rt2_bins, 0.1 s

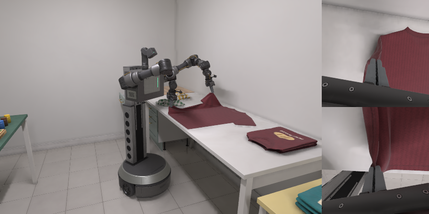R 283 92 922, -16 9 -98, 92 -34 -19, 2. L 474 540 1007, 19 32 -93, 82 -57 -3, 2. Base. Camera 1433 -1429 1440, -62 74 -27, 77 64 -1

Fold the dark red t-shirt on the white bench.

0 130 127 129 126 124 123 252 136 123 131 128 128 130 252 128 128 128
